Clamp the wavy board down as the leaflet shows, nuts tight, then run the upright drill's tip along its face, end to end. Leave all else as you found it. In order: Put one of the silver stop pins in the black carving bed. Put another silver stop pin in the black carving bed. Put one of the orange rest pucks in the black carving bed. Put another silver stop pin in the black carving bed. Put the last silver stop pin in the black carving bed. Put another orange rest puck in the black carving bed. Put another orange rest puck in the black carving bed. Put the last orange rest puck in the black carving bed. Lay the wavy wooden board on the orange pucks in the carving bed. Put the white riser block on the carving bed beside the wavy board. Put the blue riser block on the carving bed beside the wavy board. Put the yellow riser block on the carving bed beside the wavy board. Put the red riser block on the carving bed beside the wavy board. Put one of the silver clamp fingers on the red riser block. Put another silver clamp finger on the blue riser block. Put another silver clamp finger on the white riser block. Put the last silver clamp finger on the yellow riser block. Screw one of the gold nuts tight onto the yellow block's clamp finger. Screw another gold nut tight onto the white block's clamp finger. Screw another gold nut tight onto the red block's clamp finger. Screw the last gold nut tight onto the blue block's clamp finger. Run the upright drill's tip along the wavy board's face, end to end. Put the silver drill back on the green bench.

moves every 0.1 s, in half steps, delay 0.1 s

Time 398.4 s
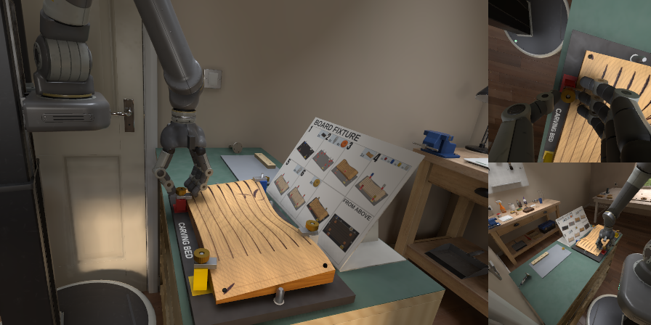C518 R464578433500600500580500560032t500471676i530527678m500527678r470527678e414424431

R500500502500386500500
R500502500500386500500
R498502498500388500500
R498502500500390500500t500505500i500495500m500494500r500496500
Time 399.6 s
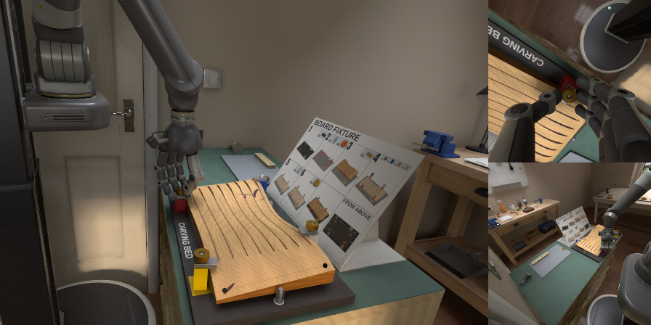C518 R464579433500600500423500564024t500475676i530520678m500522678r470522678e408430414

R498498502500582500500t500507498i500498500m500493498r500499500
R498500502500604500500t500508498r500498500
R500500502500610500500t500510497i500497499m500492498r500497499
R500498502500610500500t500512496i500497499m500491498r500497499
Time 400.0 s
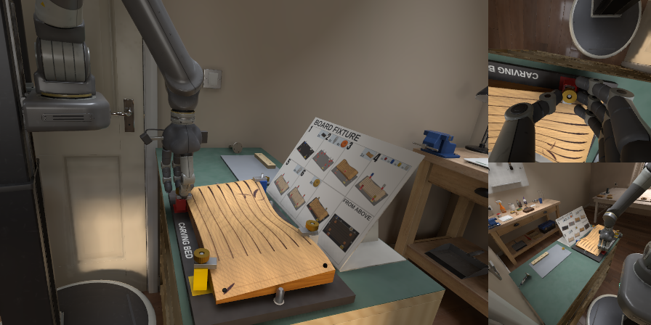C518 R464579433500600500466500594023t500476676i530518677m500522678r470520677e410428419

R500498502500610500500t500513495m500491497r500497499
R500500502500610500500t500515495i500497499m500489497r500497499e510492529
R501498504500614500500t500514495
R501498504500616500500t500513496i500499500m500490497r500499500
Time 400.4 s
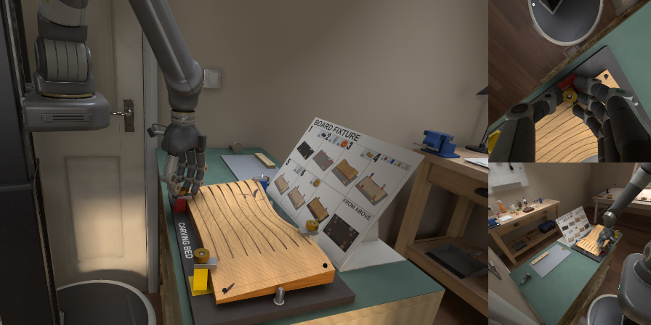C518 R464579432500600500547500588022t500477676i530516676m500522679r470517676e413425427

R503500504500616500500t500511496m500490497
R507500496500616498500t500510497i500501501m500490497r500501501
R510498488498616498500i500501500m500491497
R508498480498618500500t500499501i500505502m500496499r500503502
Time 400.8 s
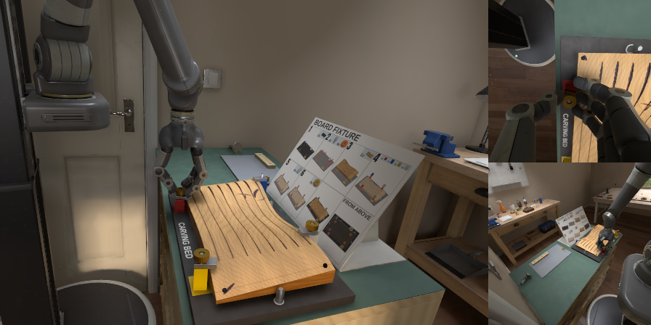C518 R463579435500600501598500521020t500479675i530515676m500523679r470516676e416423434

R504498471498620500500r500503501
R497498476498620500500t500495502
R498500490498618500500r500501500e513496532
R500502500498616500500t500502500e515498532
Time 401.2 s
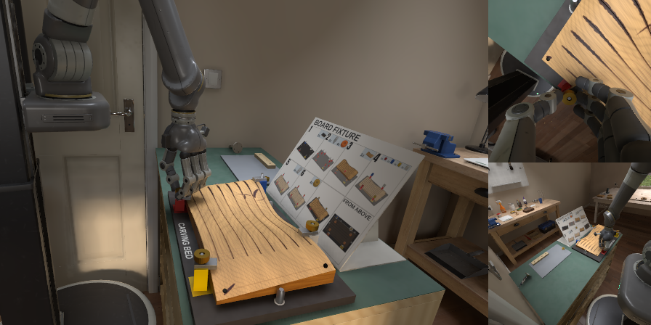C518 R464579432500600501577501437023t500475677i530519678m500522679r470520678e419422442

R498502500498616500500m500496499
R498500500498616500500t500504499
R498500502500614500500m500495498
R498500502500614500500t500505499m500494498
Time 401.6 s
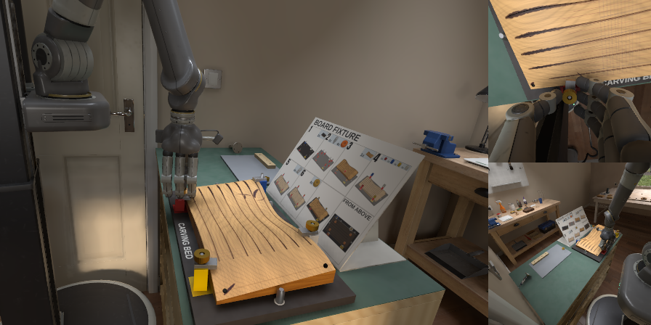C518 R464579432500600500510500401024t500475677i530519678m500522679r470520678e422422449

R498500502500614500500t500504499e513502534
R498500502500616502500t500505499m500492498
R496500503500616502500t500504498m500491497
R499500504498588500500t500497498i500508500m500499497r500507500
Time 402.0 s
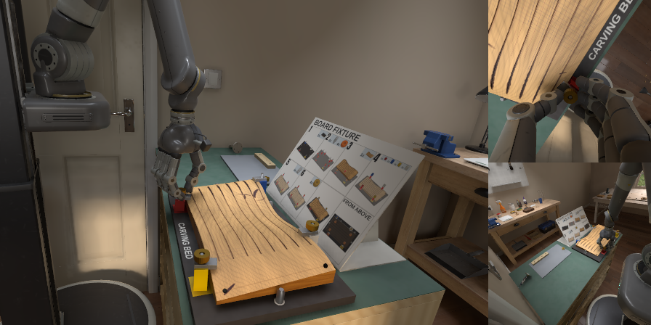C518 R464579432500600501422500437023t500477677i530520678m500523679r470520678e425422457

R502500500498542500500t500496498m500500497
Rt500495499i500506500m500501498
Rt500496500
Rm500501500
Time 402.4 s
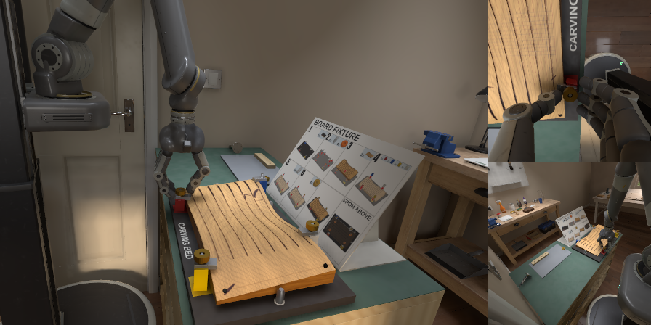C518 R464579432500600500404500473027t500473675i530526678m500524677r470526678e426423462

Rm500501500
Rm500501500
Rm500502501
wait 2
R500500500500476500500e492498483
R500500500500432500500
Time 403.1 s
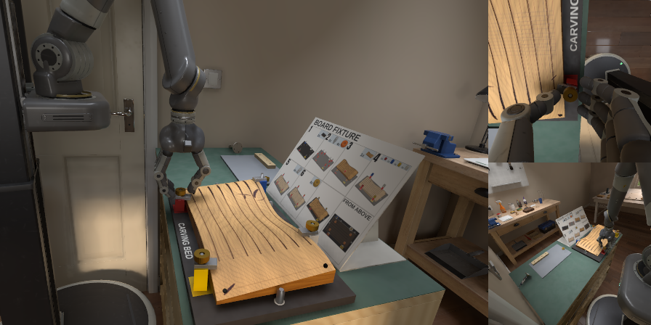C518 R464579432500600500404500473032t500471675i530527678m500527678r470527678e426423462

R497500496500404500500
R495500497502396500500
R493500497502394500500
R491498496500394500500
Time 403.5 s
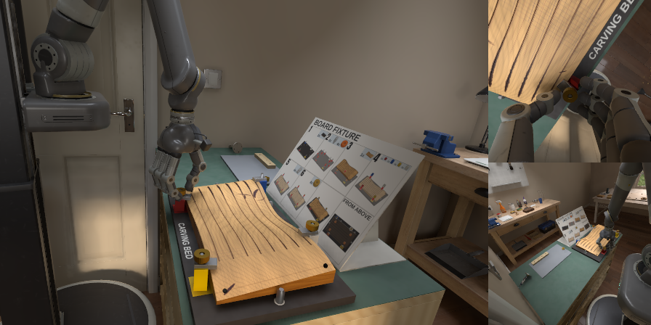C518 R464579432500600500432500427032t500471675i530527678m500527678r470527678e423422455

R491498498500396500500
R491500498500396500500
R493502497500420500500t500504501i500494500m500496501r500495500
R498504498500462500500
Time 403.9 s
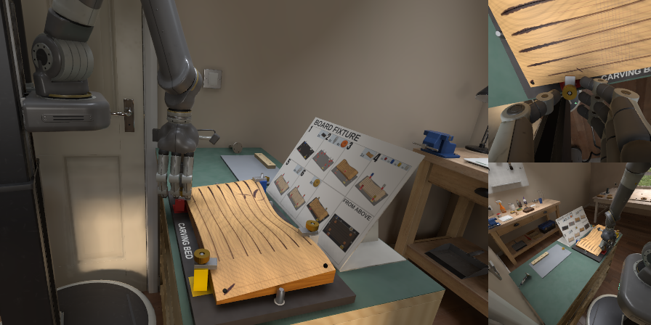C518 R462579432500600500516500401032t500471675i530527678m500527678r470527678e420421448

R500506500m500495500r500495500
Rt500505500i500494500m500494500r500495500
Rt500506500i500494500m500494500r500495500
Rt500506500i500494500m500499500r500495500
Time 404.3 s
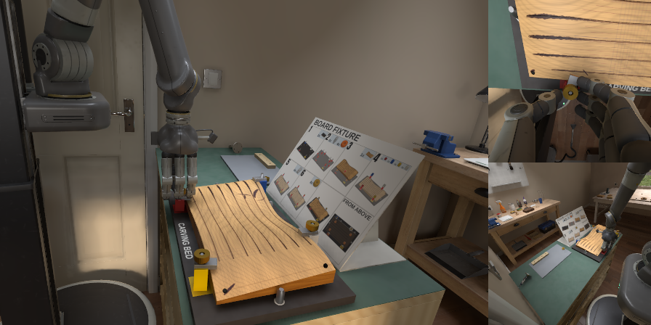C518 R461580431500600500533500405024t500475676i530521678m500522678r470521678e420422447

Rt500501500i500498500r500495500
Ri500499499m500501499r500495500
Rr500495500
Rt500500499r500495500
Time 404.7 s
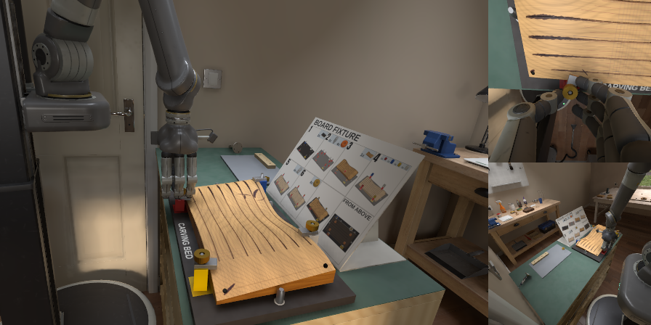C518 R461579431500600499532499405022t500477677i530519679m500522679r470516678e420422447

Rr500495500
Rr500495500
R500500502500508500500t500505498i500497499m500497499r500498499
R498500502502522500500t500516494i500491497m500491497r500494497
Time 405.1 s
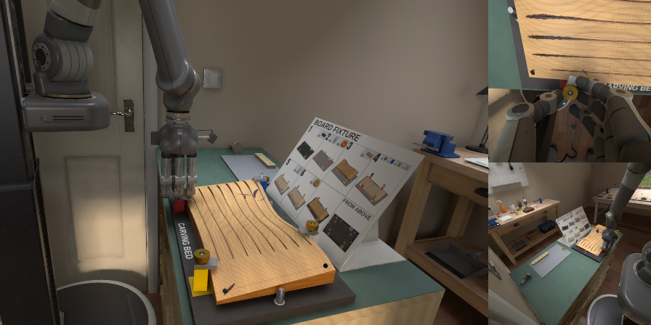C518 R461580431500600500532499405022t500477676i530519678m500523678r470510678e420422447

R499500504500532500500t500526489i500486495m500486495r500489494e500500502
R499500504500536500500t500527487i500484494m500484494r500488494
R503498504500536500500i500485494m500484494
R504498501500536500500i500485494m500482494
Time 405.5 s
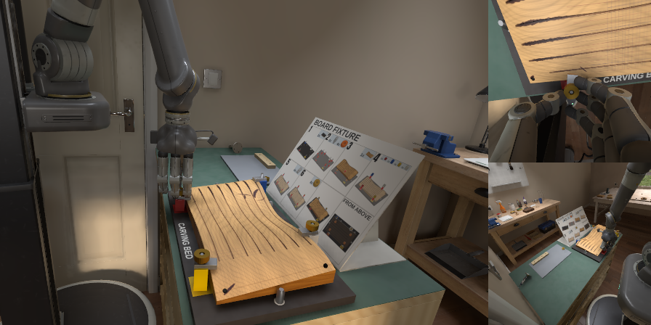C518 R461580432500600500514500401015t500483674i530516678m500521678r470502674e420422448

R504498501500536500500t500523489r500498500
R502498502500538500500i500487495
R502498502502538500500
R502498502502536500500
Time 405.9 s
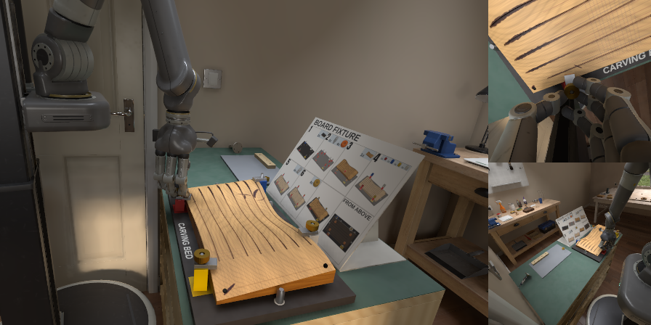C518 R461580433500600500487500401014t500484674i530514677m500521678r470496672e422422451

R502498502500536500500
R502498502500538500500
R502498502500538500500
R502498502500536500500
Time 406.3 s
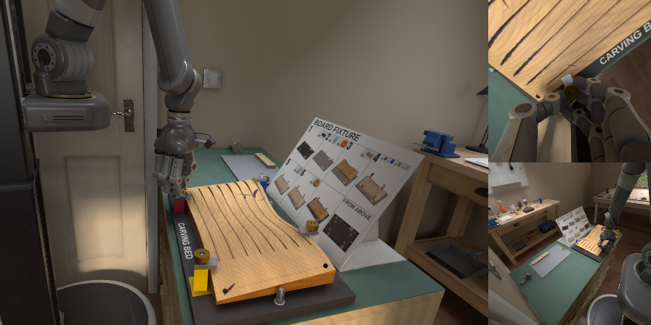C518 R461580434500600500456500410014t500484674i530514677m500521678r470496672e423422454

R500498502500536500500
R500498502500538500500
R500498502500538500500
R500498502502536500500
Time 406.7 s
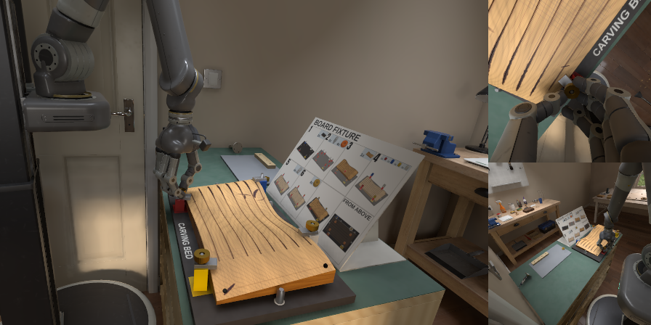C518 R462580435500600500433500426014t500484674i530514677m500521678r470496672e424422457

R500498502502528500500t500512495i500493498m500490497
R498496500500514500500t500499500i500499500m500499500
Rt500498500i500501500m500501500r500502500
Rt500498500i500503500m500503500r500503501
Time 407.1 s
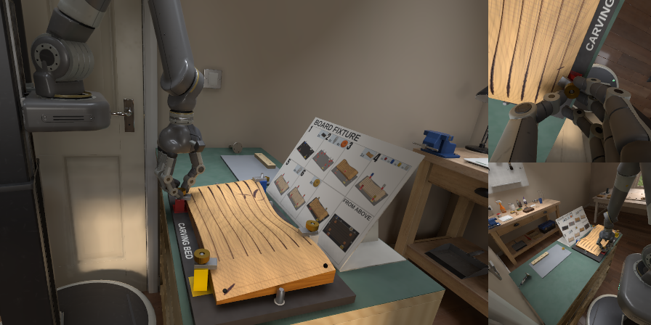C518 R463580435500600500421500439015t500484674i530515677m500522678r470496672e425422459

Rt500498499i500504499m500504499r500505500
Rt500493500i500508500m500508500r500515503
Rt500488500i500511500r500520503
Rt500489501m500503500r500522504
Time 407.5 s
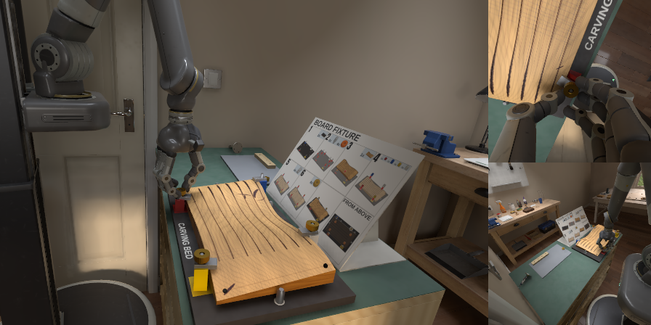C518 R462579435500600500420500440024t500479675i530520677m500526678r470501673e424422459

Rt500495501i500504500m500499500r500518503
Rr500511503
Rr500506502
Rr500503501
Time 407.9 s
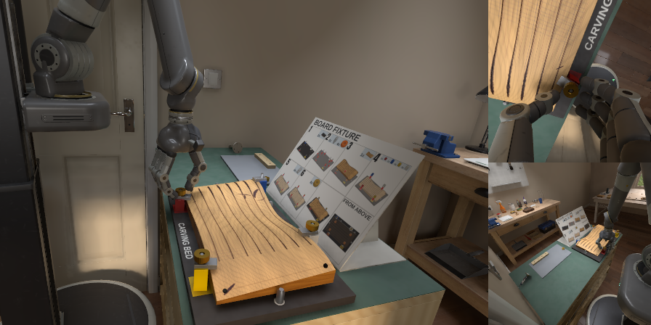C518 R462579435500600500420500440035t500470676i530528678m500528678r470524677e424422459

hold
hold
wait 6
R497500496500454500500
R494498493500408500500
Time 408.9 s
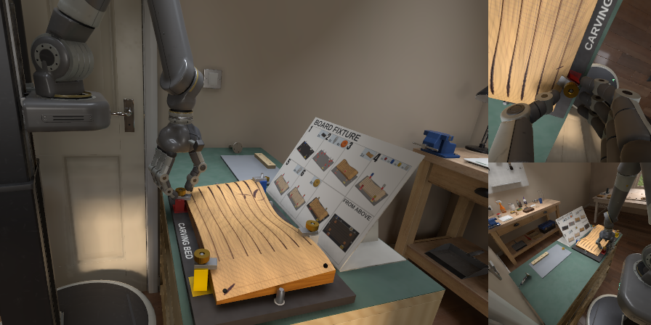C518 R462579435500600500423500436034t500470676i530528678m500528678r470527678e424422459

R494496489500392500500
R498496488500390500500e480496455
R500498490502392500500
R502498489502400500500t500504500i500497500m500496500r500496500
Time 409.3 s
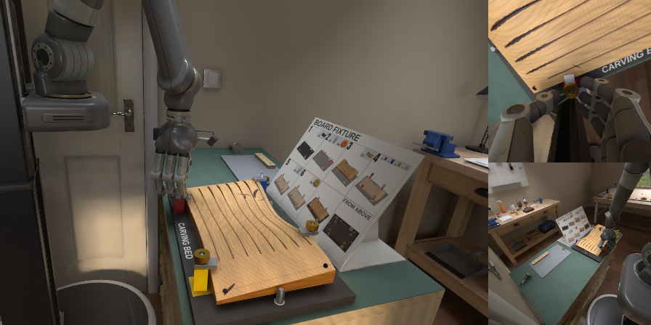C518 R461579433500600500495500400034t500470676i530528678m500528678r470527678e421421451

R501502494500438500500t500505500i500496500m500495500r500495500
R500506498500478500500m500495500r500495500
Rt500505500i500496500m500495500r500495500
Rt500505500i500496500m500495500r500495500
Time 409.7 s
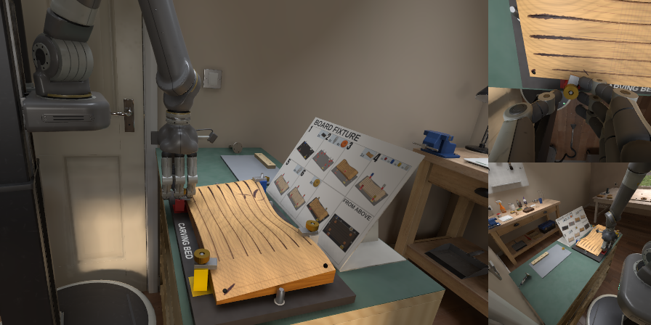C518 R461580431500600500533500406025t500475676i530524678m500523678r470523678e420422446

R500500500i500496500m500501500r500495500
Rt500505500i500496500m500501500r500495500
Rt500499500i500496500r500495500
Rt500499500i500501500r500495500
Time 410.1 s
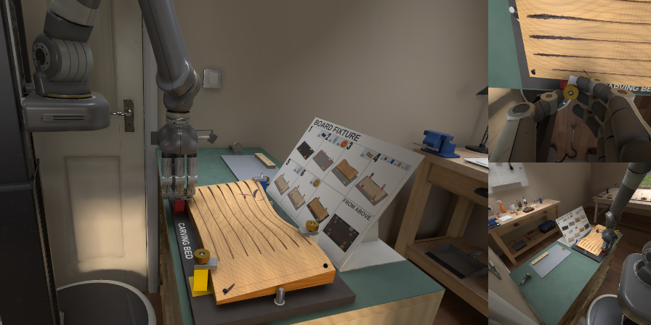C518 R461580431500600500532500405021t500479676i530521678m500523678r470517678e420422446

Rr500495500
Rr500495500
Rr500495500
R500500500500504500500r500495500
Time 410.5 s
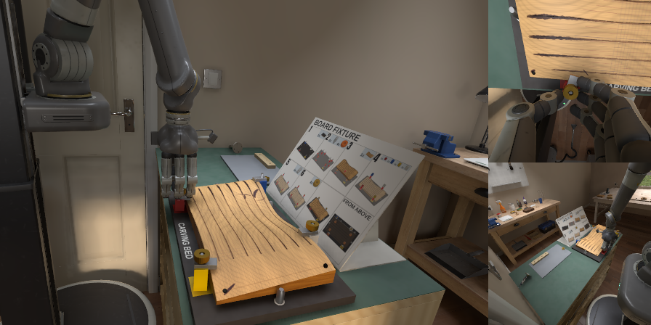C518 R461580431500600500532500405023t500477676i530521678m500523678r470511678e420422446

R500500502500516500500t500509497i500496499m500495498r500497498
R498500502500528500500t500515495i500493498m500492498r500495497
R499500504500534500500t500515494i500492498m500492498r500495497
R501498504500536500500m500492497
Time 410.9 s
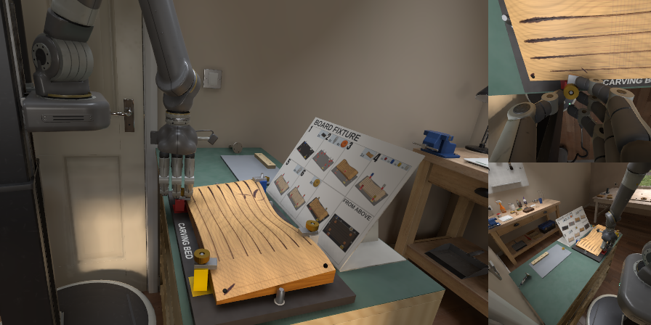C518 R461580432500600500518500402017t500481675i530518677m500522678r470506676e420422447

R502498502500538500500t500513494i500495498m500489496r500497498
R504498501500538500500t500516493i500494498m500487496r500497498
R505498503500536498500t500518492i500493497m500487496r500496498
R504498501500536498500t500520490i500492497m500486495r500495498
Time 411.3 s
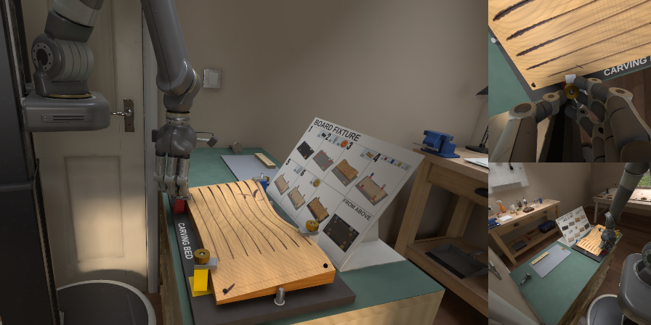C518 R461580433499600500493500400014t500483674i530516676m500521677r470502674e421422450

R504498501500538500500t500522489i500491496m500484494r500495498
R504498501500538500500m500483494
R502496502500538500500
R502496500500538500500t500520490
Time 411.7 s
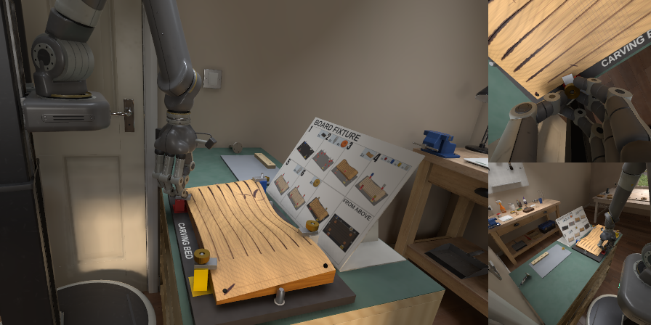C518 R461580434500600500467500406013t500485674i530515676m500521678r470497672e422422453

R502498500500538500500
R502498502500538500500
R502498502500540500500
R500498502500540500500
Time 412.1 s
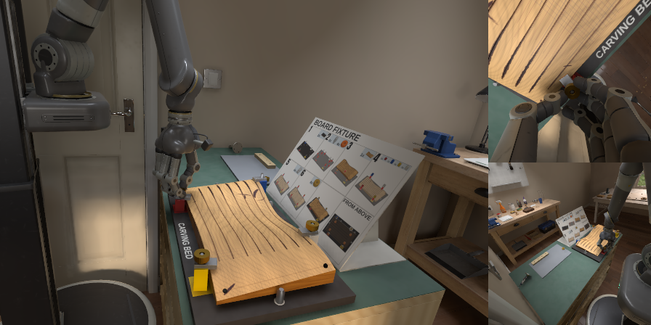C518 R462580435500600500440500420013t500485674i530514676m500522678r470497672e424422456

R500498502500540500500e499498506
R500498500500538500500t500515493i500494498m500486495
R498496500500524500500t500505498i500498499m500495498
Rt500499500i500501500m500501500r500501500
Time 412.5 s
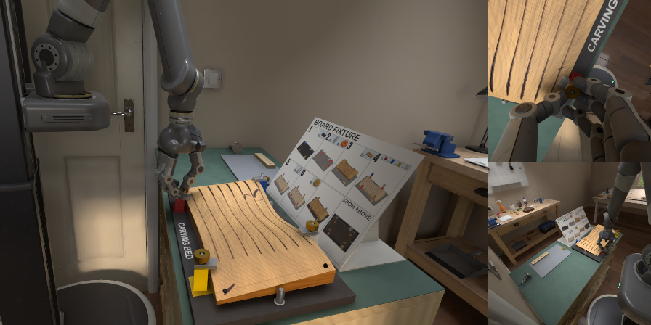C518 R463580435500600500423500437014t500485674i530514676m500522678r470497672e424422458

Rt500498500i500503500m500501500r500502500
Rt500497500i500504500m500502500r500504501
Rt500497500i500505500m500503500r500505501
R498500500500502500500t500490501i500511501m500507500r500520504
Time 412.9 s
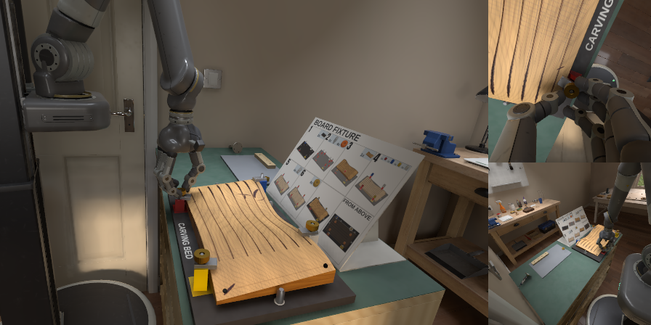C518 R462579435500600500420500440020t500481675i530517676m500525678r470498672e424422458

Rt500488500i500513501m500504499r500521504
Rt500491501i500508502m500500499r500522505
Rt500496501i500502501m500498500
Rr500508502
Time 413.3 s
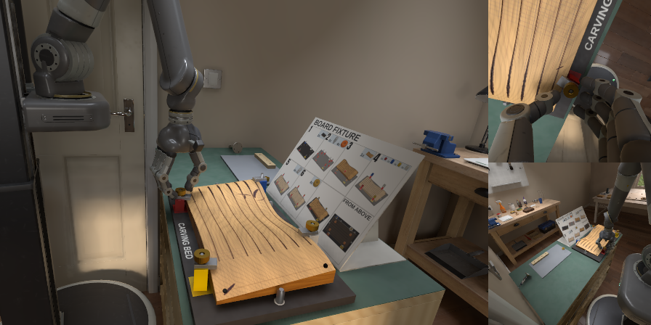C518 R462579435500600500420500440035t500471675i530529677m500529678r470519676e424422458

hold
Rr500502500
hold
Rr500501500
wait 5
R500470500
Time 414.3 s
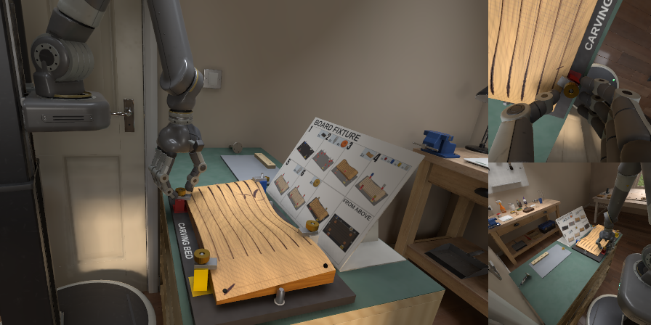C518 R462579435500600500420500440034t500470676i530528678m500528678r470527678e424422458

R500444502500496500500
R509448512500482500500
R521470522500464500500
R532488528500450500500
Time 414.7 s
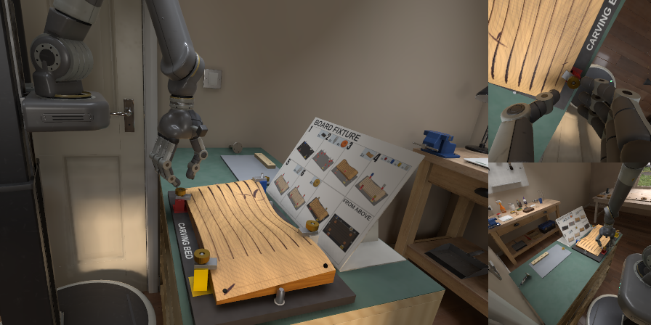C518 R463570437500600500426500433034t500470676i530528678m500528678r470527678e417418461

R536496533500442500500
R534498536500440500500
R534500536500440500500
R536500535500438500500
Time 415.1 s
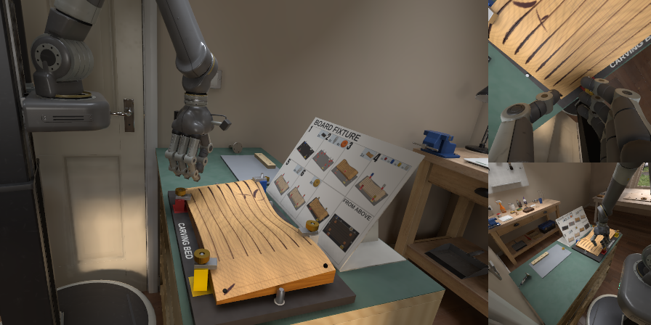C518 R471569444500600500462500408034t500470676i530528678m500528678r470527678e418418462

R536500535500438500500
R534500536500440500500
R534500536502440500500
R536500535502440500500
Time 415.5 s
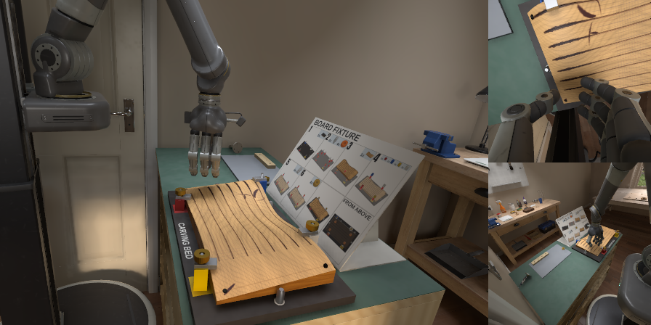C518 R479569452500600500508500400034t500470676i530528678m500528678r470527678e421420463

R534500534500440500500
R534500536500440500500e516510490
R536500537500440500500
R536500533500442500500
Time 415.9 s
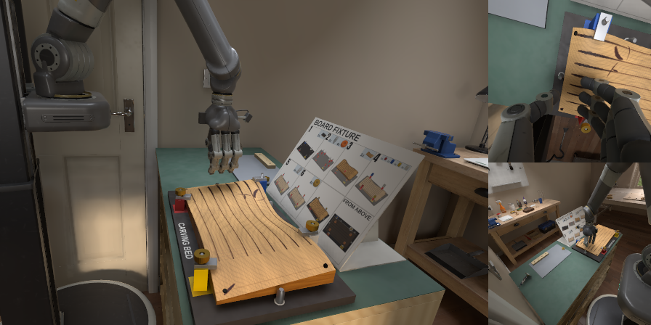C518 R487569460500600500552500415034t500470676i530528678m500528678r470527678e425422462

R534500536502440500500
R534500536502440500500
R534500534500440500500
R536500533500440500500
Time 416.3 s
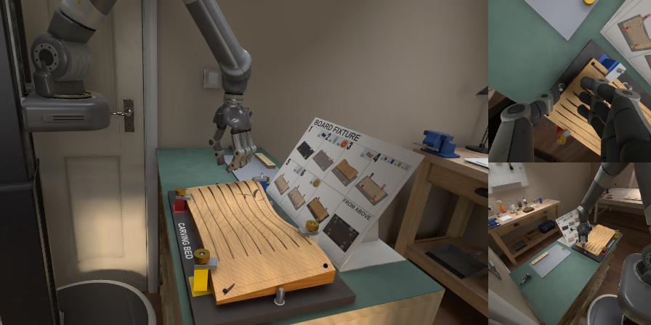C518 R493569467500600500582500443034t500470676i530528678m500528678r470527678e429425461

R534500538502440500500
R534498536502440500500
R536500533500440498500
R536500535500440498500
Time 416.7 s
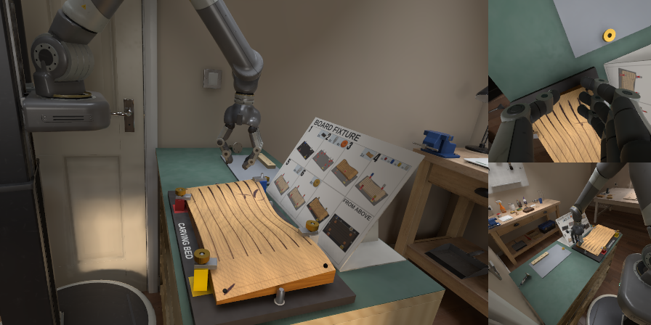C518 R502569475500600500600500492034t500470676i530528678m500528678r470527678e434429460

R534500538500440500500
R534500536500440500500e525524491
R536500533500440500500e526524488
R536500533500440500500
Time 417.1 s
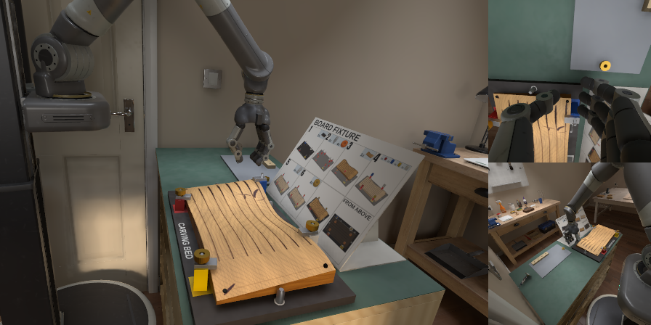C518 R510569484500600500593500538034t500470676i530528678m500528678r470527678e439434459

R534500538502440500500
R534500538502440500500
R534500534500440498500
R534500536500440498500
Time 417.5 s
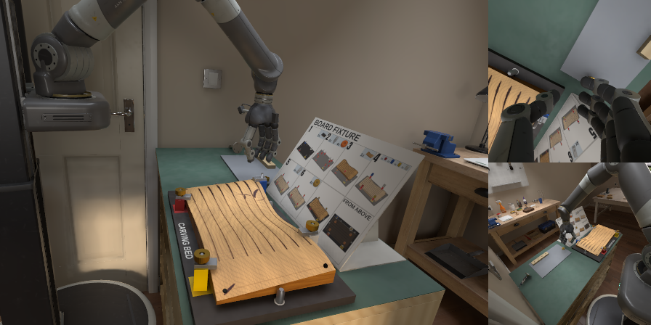C518 R517569491500600500566500575034t500470676i530528678m500528678r470527678e445439458

R534500536500440500500
R534504534500440500500
R531512530500444500500
R523534522500460500500
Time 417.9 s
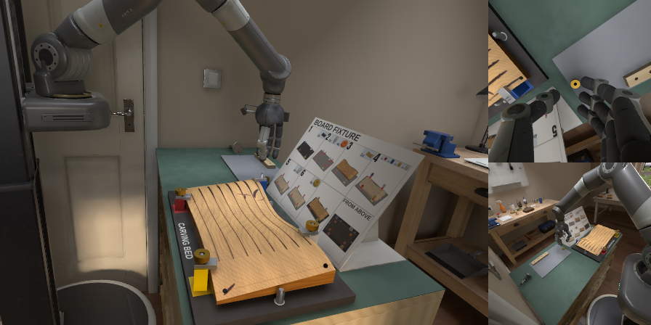C518 R525570499500600500525500597034t500470676i530528678m500528678r470527678e451446460

R515558515502478498500
R508566509
R502558502
R500534498
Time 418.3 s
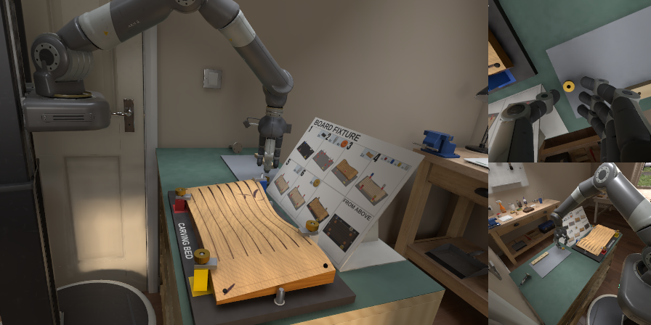C518 R528582502500600500511500599034t500470676i530528678m500528678r470527678e457455461

hold
R498498500500500500500
hold
hold
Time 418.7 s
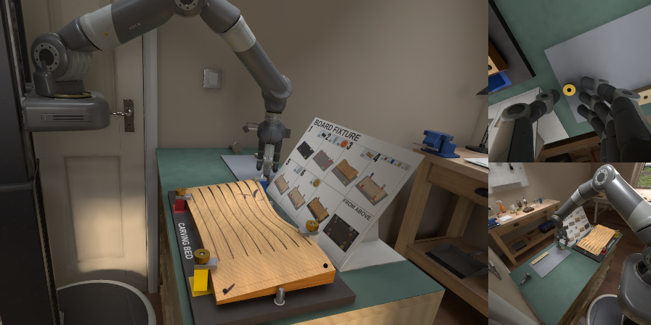C518 R527585502500600500511500599034t500470676i530528678m500528678r470527678e459457462

hold
hold
R500518500
R500534500e512524498
R500536500e512524498
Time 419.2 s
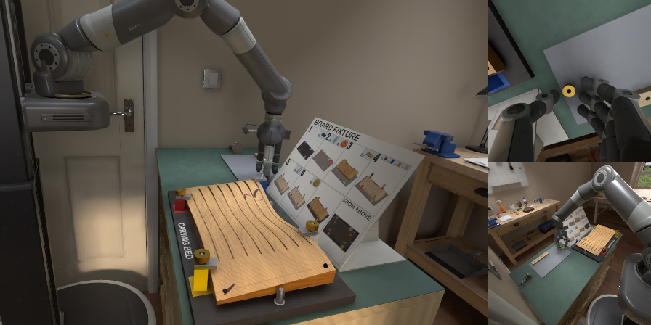C518 R527587502500600500511500599034t500470676i530528678m500528678r470527678e459458462

R500526500t500505500i500496500m500496500r500495500e508516500
R500512500i500495500m500495500e504508501
Rt500506500m500495500r500495500e502502500
Rt500502500i500495500m500495500r500496500
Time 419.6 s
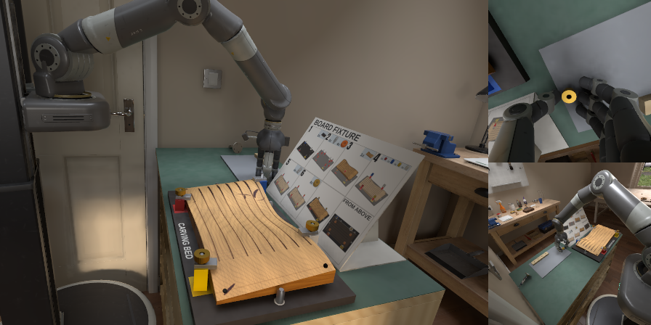C518 R528592502500600500511500599027t500473676i530524678m500524678r470523678e461462462

Rt500502499i500499500m500499500r500499500
Rt500504498m500499499r500499499
Rm500499499
R500486500t500505499i500499499m500496499r500498499
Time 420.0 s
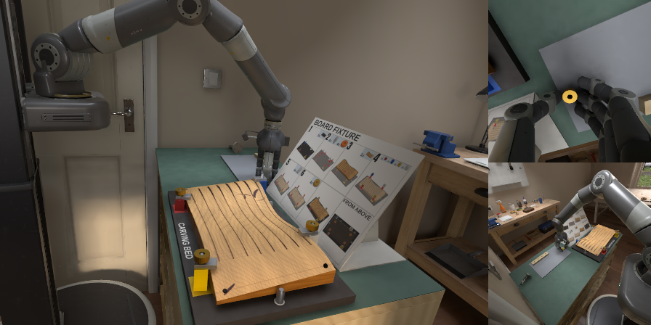C518 R528592502500600500511500599025t500475675i530522678m500524678r470521678e461462461

R500466500t500503500
R500440500i500499500
R500420498
R498406492500496500500
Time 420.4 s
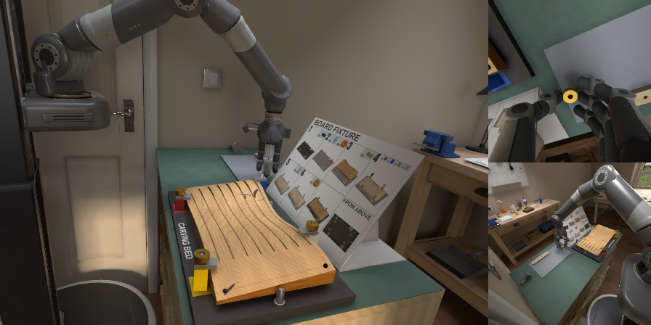C518 R528582502500600500511500599024t500476676i530521677m500524678r470520677e459457461

R498408480500488500500t500503499
R495440454500468500500
R491478428498450502500
R488498415498442502500
